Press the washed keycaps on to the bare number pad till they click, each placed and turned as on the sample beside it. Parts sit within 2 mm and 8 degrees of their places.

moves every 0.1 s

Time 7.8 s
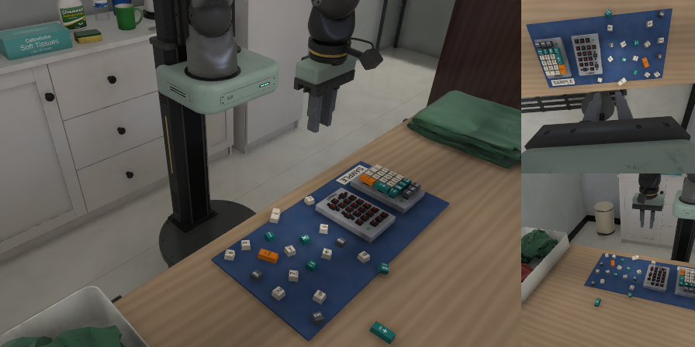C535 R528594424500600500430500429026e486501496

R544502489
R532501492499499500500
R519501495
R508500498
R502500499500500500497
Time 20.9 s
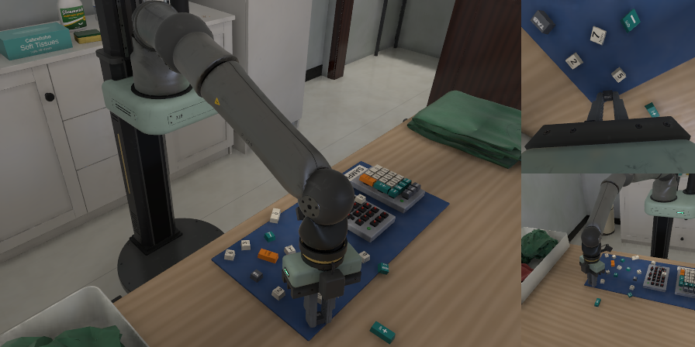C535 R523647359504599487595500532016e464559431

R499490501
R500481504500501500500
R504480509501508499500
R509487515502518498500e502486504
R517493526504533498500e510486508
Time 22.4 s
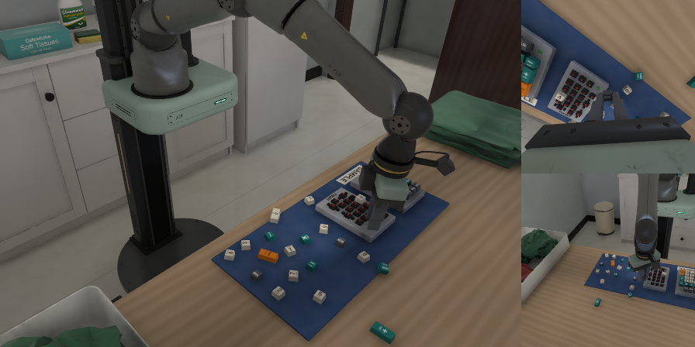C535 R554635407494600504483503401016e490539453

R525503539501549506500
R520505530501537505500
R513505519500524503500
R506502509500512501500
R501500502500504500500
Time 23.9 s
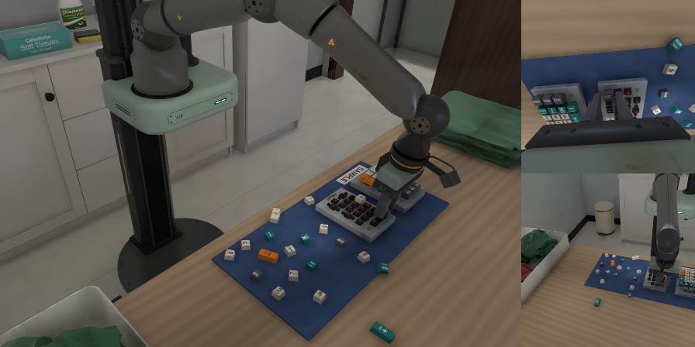C535 R563641421490599510430500428026e500544460

hold
hold
hold
R501496499496500496500
R502491498491500491500
R501491498492500492500
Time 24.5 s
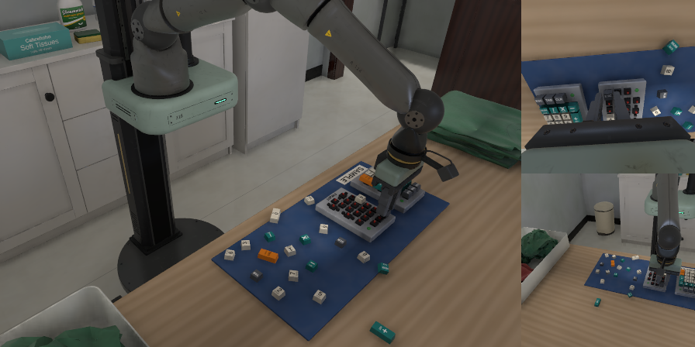C535 R563640421494600505430500428020e498538462

hold
R500500499499500499500
R500500500
hold
hold
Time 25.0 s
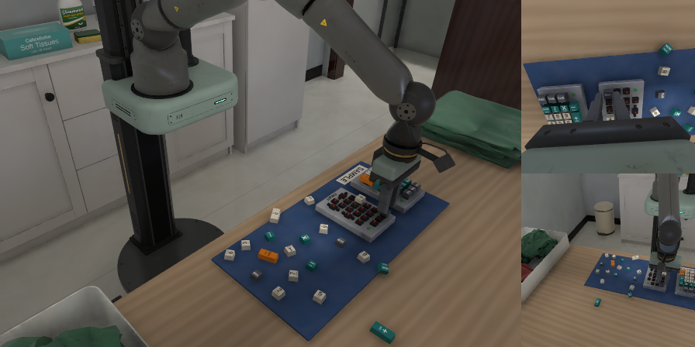C535 R563638421500600500430500428020e497534463

R500500500500500500480
hold
hold
hold
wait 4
R500501500
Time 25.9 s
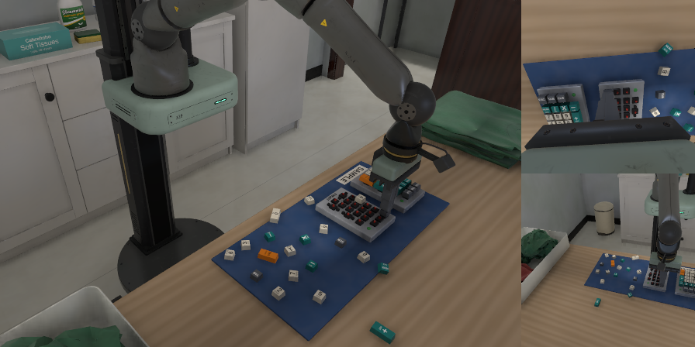C535 R563638421500600500430500428000e497534463

R500505500
R500508500
R500510500
R500513500
R500514500
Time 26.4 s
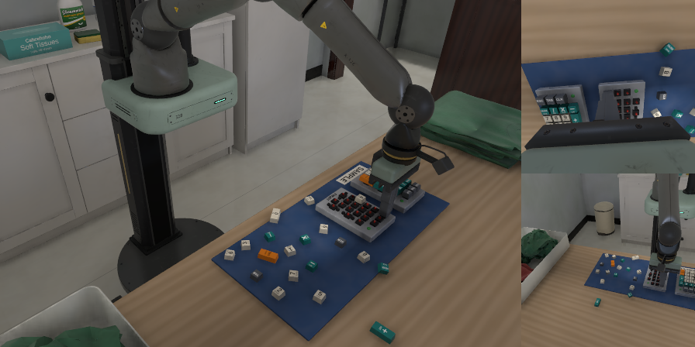C535 R563639421500600499430500428000e497535463

R500513500
hold
hold
R500504500
R498495499501501500510
R490491496501502500508
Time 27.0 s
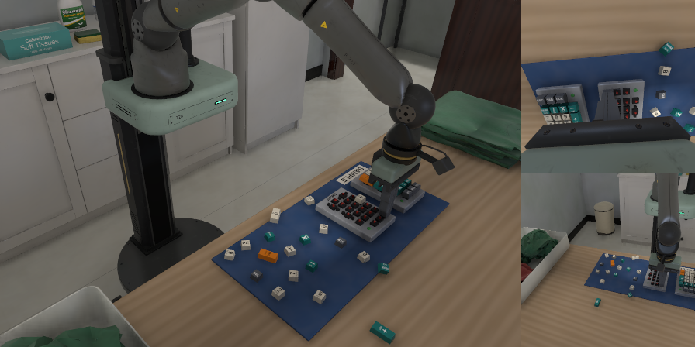C535 R562638420500600500429500429010e497535463

R478490490501504501512
R461493482503508502500
R447494475504511502506
R440496472504512502500
R440500473504512503506e468490481
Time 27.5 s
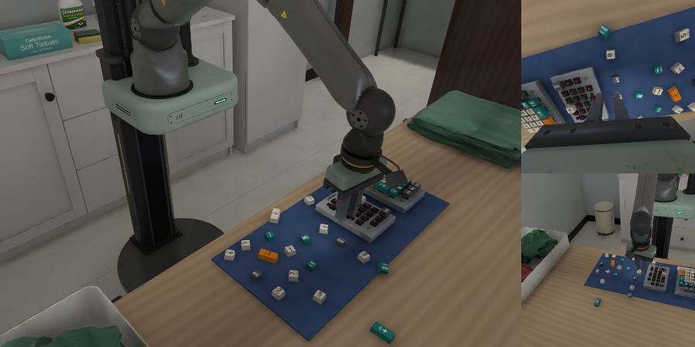C535 R537635408497600506418501443024e485527457

R440508473504512503500e471498479
R442515474504511503500
R456515480503509503500
R472510487502506502500
R487505494
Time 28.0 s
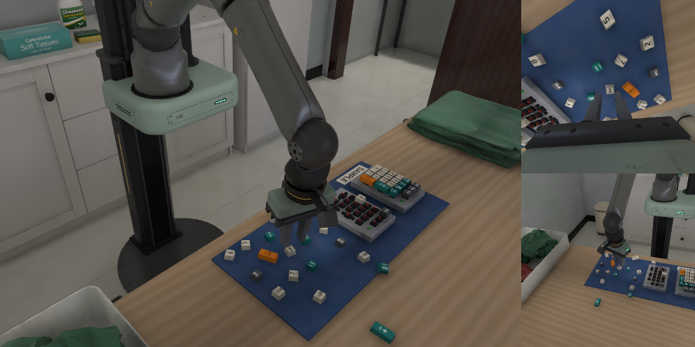C535 R513641398494599513410500457024e473528448

R496501498
R500500500500500500500
hold
R500501500
R500508500
R500514501500501500500
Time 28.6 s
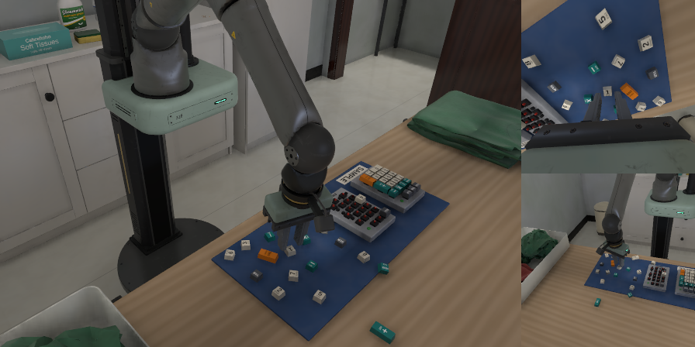C535 R513643397494599513409500457024e473529447

R500515501
R499511502
R500506501
R500502500500500500483
hold
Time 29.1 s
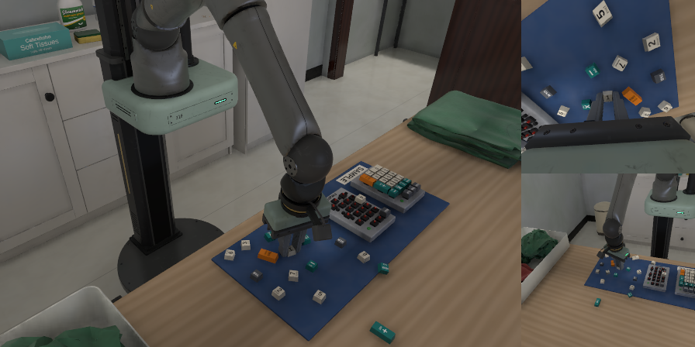C535 R513647398494599513409500458016e474531446

hold
hold
R500498500
R501489499
R502481499
R508480506500498500500
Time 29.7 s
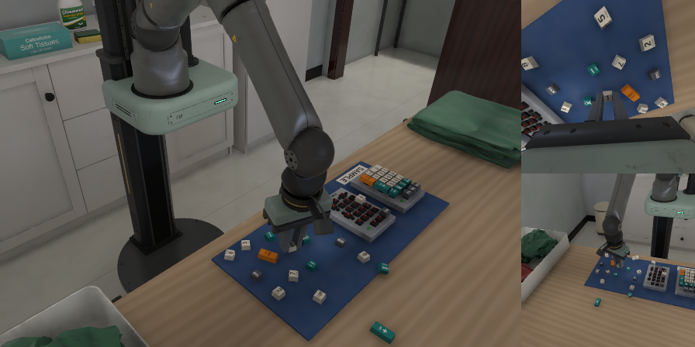C535 R513643397494599513409500458016e473529447

R516484516500495500500
R528483529499492500500
R538482540500489500500
R542488545500488500500
R543497545500488500500
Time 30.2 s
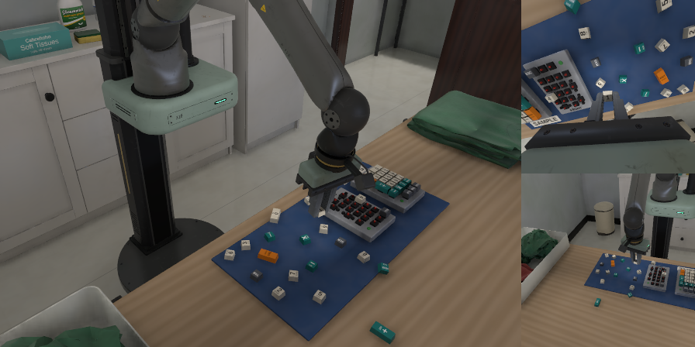C535 R529634415492599511417500444016e480522457

R543502545500488500500
R541504543500488500500
R531506533501491500500
R520507521501495500500
R509504509500498500500
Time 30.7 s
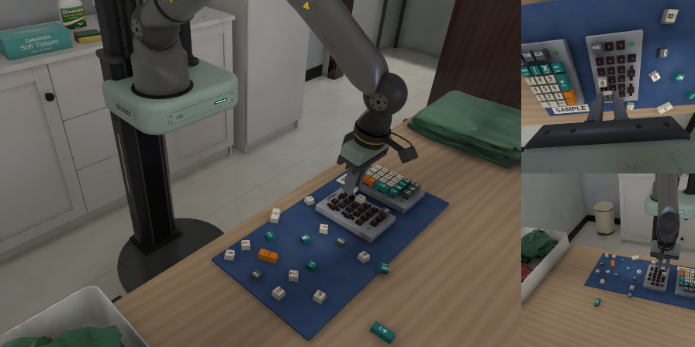C535 R548637435490599510429500430016e491524465

R502501503
R499500500
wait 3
R500500499
hold
hold
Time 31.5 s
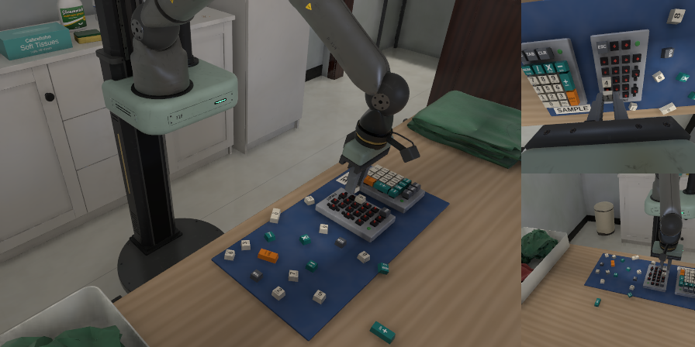C535 R548637435490599510429500429016e492524466

hold
hold
R500505500500499500500
R500509500
R500510500
R500507500
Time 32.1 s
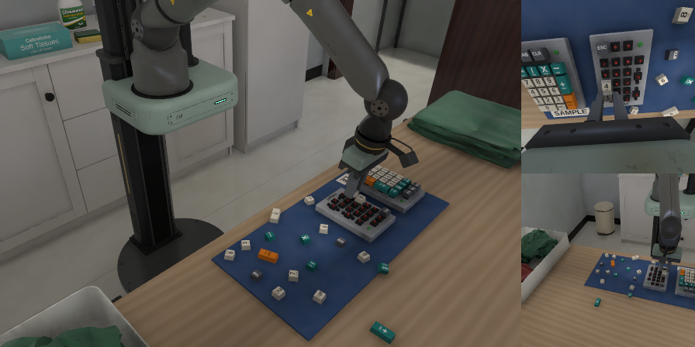C535 R548640435490599510430500429016e492526465

R500504501
R500502500500500500510
R500500500500500500504
R500500500
hold
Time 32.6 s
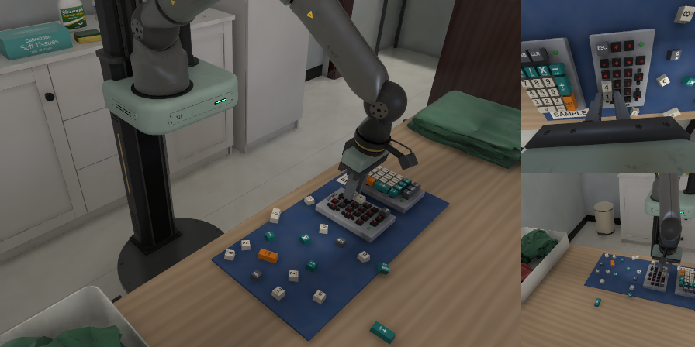C535 R548641435490599510430500429020e493526465

R500499500499500499500
R501495499494500495500
R502491498490500491500
R502492499493500493500
R501497500498500497500
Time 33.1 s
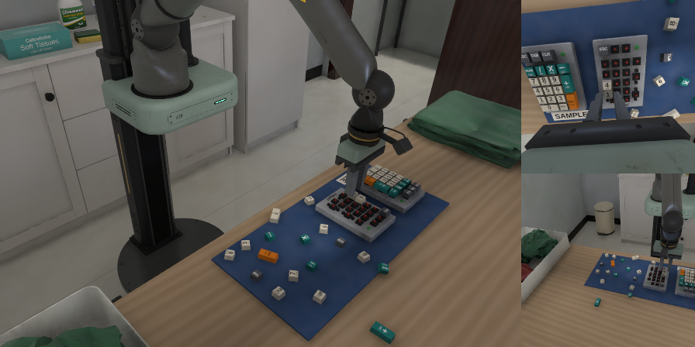C535 R549638435500600500430500429020e490520469

hold
R499500500
R500500500500500500480
hold
R500500500
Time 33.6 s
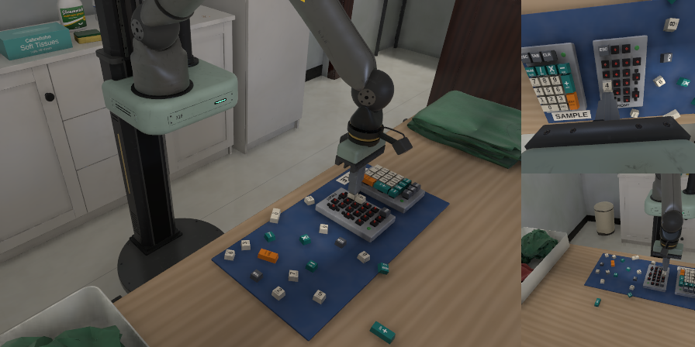C535 R549638435500600500430500429000e490520469

hold
R500501500
R500504500
R500507500
R500509500
R500513500
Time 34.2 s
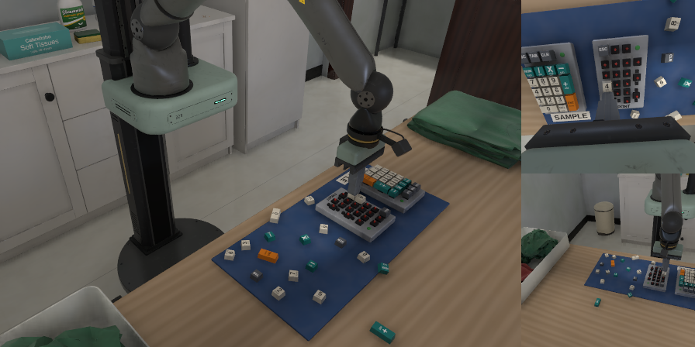C535 R549639435500600500430500429000e490520468

hold
hold
R500503500
R499495498500500500510
R493491493500499500507
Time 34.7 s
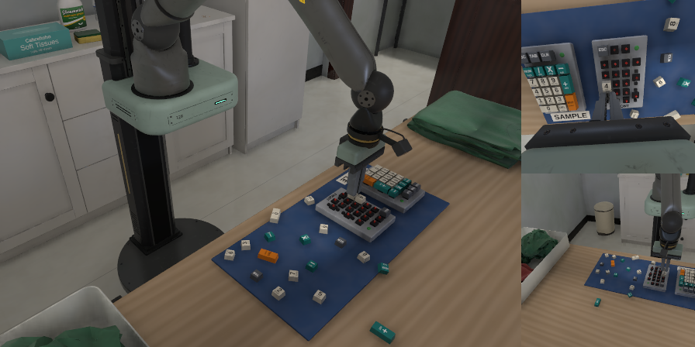C535 R548638434500600500430500428010e490520468

R485491485501499501503
R474495473502499502500
R464496463502499502507
R459496459502498502500e475500477
R459497459502498502504e476503477
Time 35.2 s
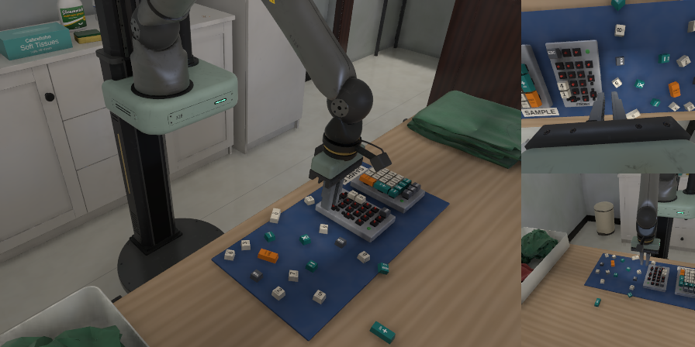C535 R531635416497600503432500426016e480519460

R459503459502498503500e479508478
R460508459502498503504
R460508458502499502500
R459506459502499502504
R459505459502498503500
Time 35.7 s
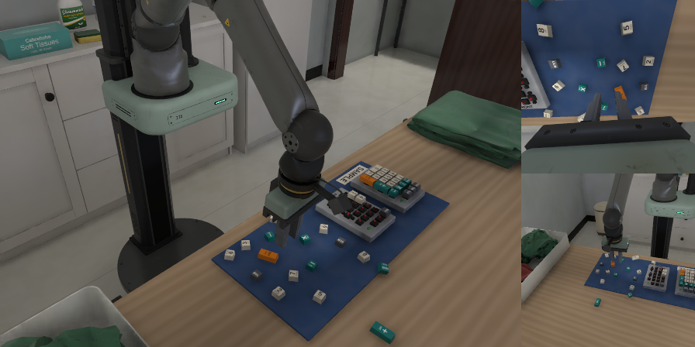C535 R508638393492599507434500424024e469525447

R461506461502498503500
R470506470
R481506481500499501500
R492503491
R498501497500500500500
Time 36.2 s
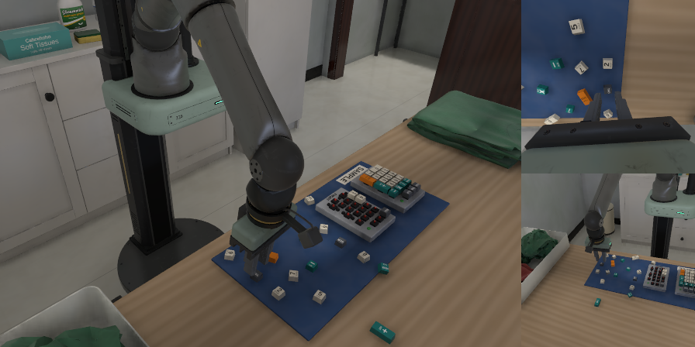C535 R497641381489599509436500423024e464532440

hold
hold
hold
hold
R500508501
R500516501
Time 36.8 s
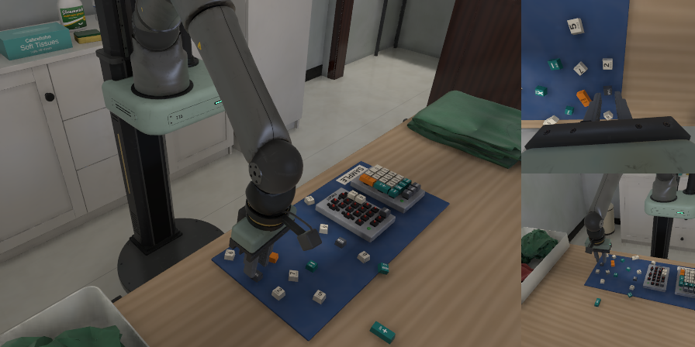C535 R497643382489599509436500423024e464533440

R500516501
R500511501
hold
R499502500500500500483
hold
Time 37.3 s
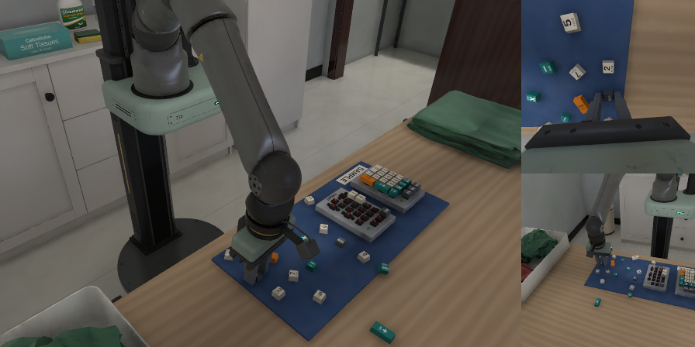C535 R496647382489599509436500423016e464536439

R500500500
hold
R500498500
R501489499
R503481499
R510481503500495499500
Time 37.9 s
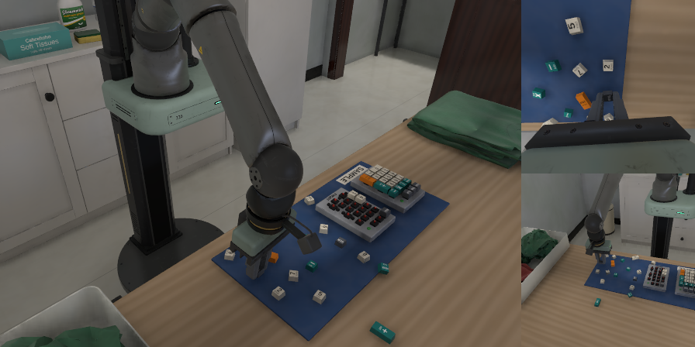C535 R497643382489599509436500423016e464533440

R518486509500488499500
R532492518499478499500
R543496525499470498500
R549496527499467498500
R549495527499467499500
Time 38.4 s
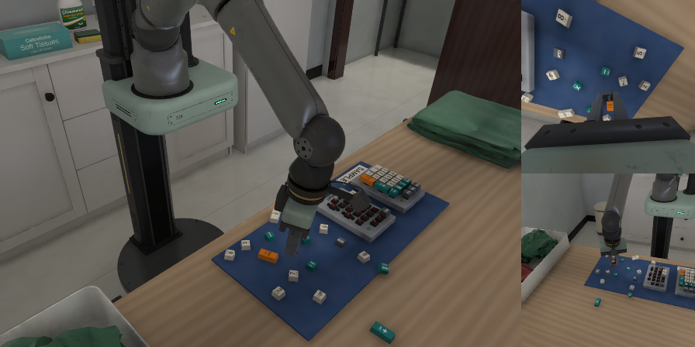C535 R516638392490599503476500403016e471529445

R548491527500467500500
R548489527500467500500
R548493527499467500500
R549499528499467500500
R549503528499467501500
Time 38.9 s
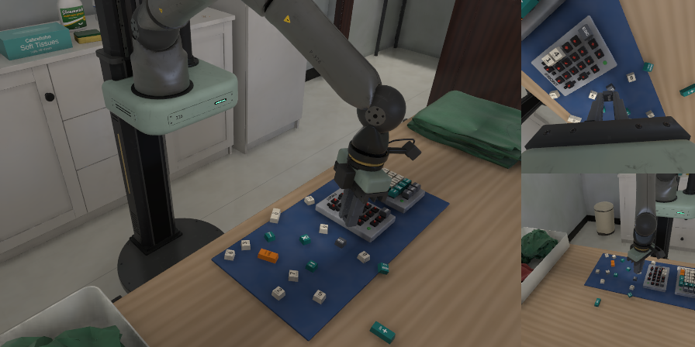C535 R543634408490599495539499408016e483531452

R546504526499469502500e523516508
R535505520499476502500
R522505512499485501500
R511503506500492500500
hold
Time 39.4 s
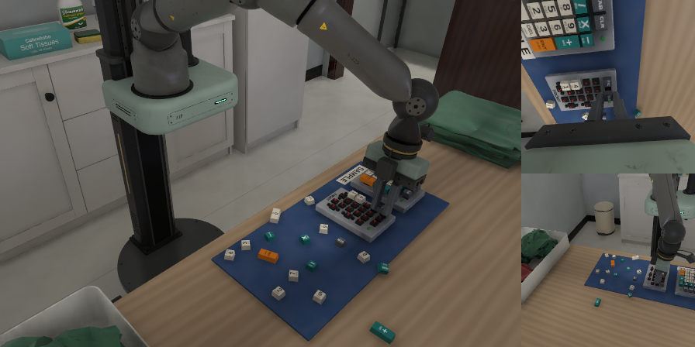C535 R559637417490599490571500430016e492537456

hold
hold
hold
R499505500
R499510499500501500500
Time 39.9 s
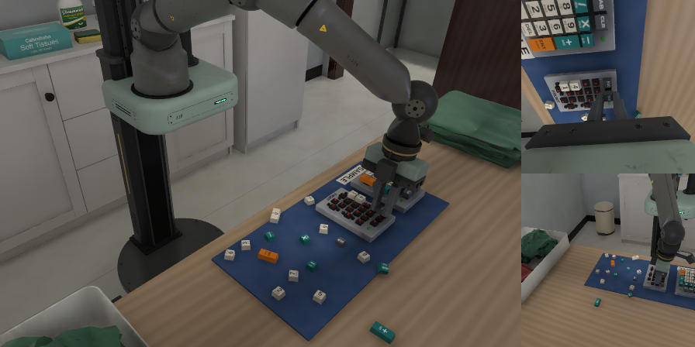C535 R559638417490599490571500430016e492537455

R500510499
R500507500
R500504500
R500502500500500500510
R500500500500500500504
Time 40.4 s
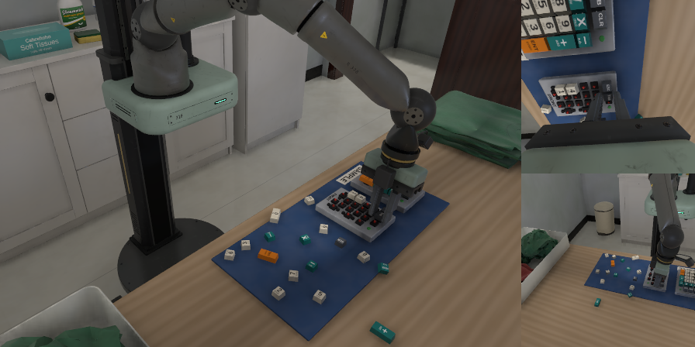C535 R559641417490599490571500430026e492539455

hold
hold
R500500500501500499500
R501495501506500495500
R501491502509500491500
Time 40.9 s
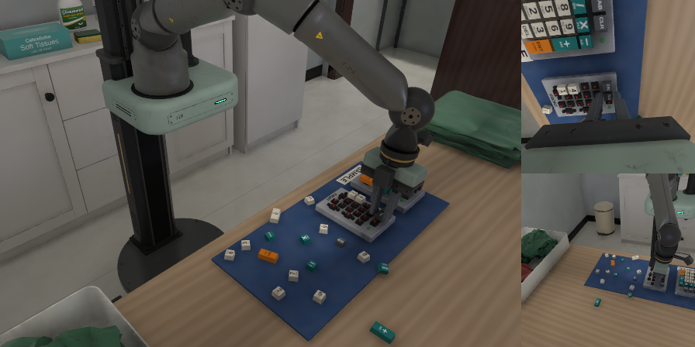C535 R560639417495600496571500430020e490539453

R501493501507500493500
R501497501
hold
hold
R500500500500500500480
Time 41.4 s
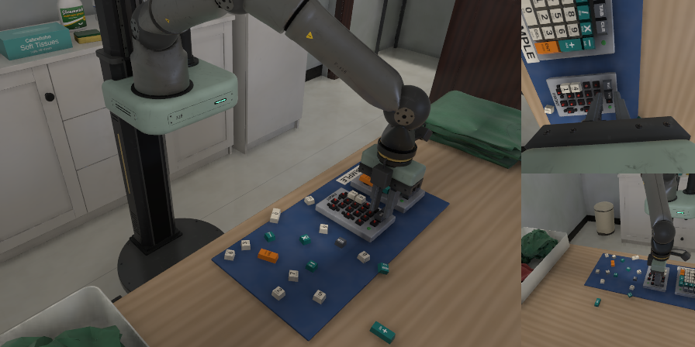C535 R560638417500600500571500430020e487538451

hold
hold
hold
R500501500
R500504500
R500507500
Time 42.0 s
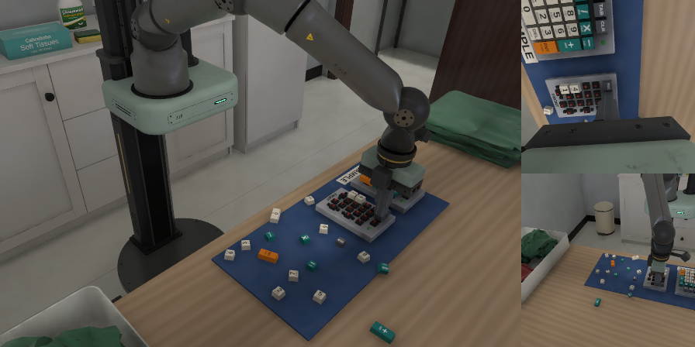C535 R560639417500600500571500430000e487538451

R500509500
R500512500
R500513500
hold
hold
R500515500
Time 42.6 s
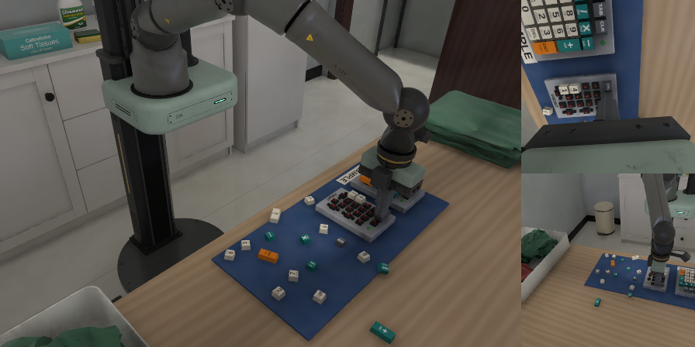C535 R560639417500600500571500430000e487539451

R500517500
R500517500
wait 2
R500515500
R500505500
R499495499500501500510
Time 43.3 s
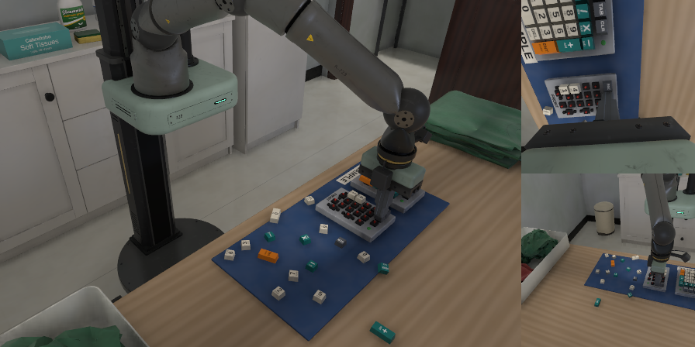C535 R560639417499600500571501429000e487539451

R492491493500507499507
R481490484499515498508
R467493472498527498500
R455495462498538497505
R450496458499542496500
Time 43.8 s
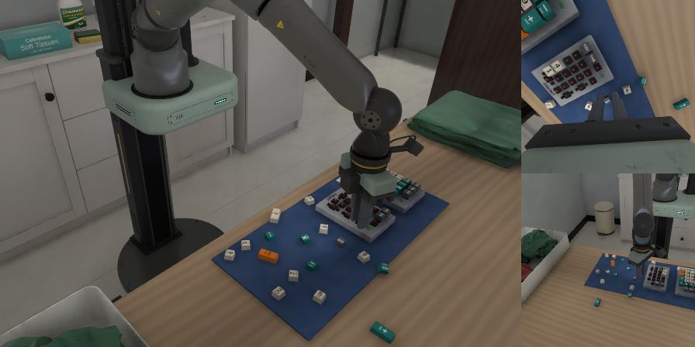C535 R543635403503600497530496405015e478531449

R450499457499542496504
R450505458499542495500
R450510458500542495505
R449510458501542494500
R452509459501541494500
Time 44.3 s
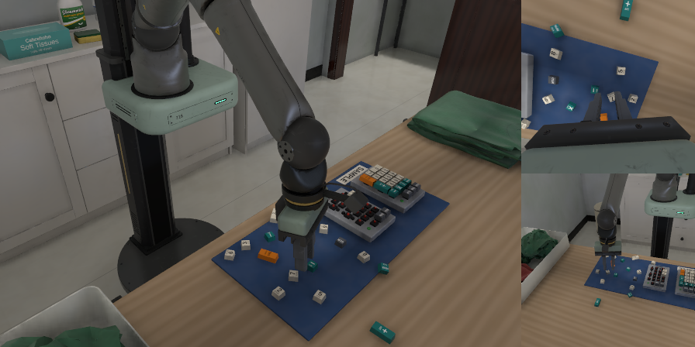C535 R515639380509599492450498413024e465528443

R462507469501531496500
R477507480500520497500
R489504491500510499500
hold
R501500500
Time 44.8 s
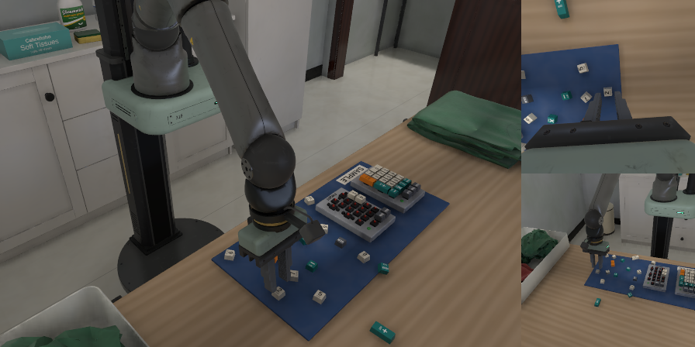C535 R506641372510599490429500430024e461530440

hold
R500502500
R502508499
R503515498
R503515498
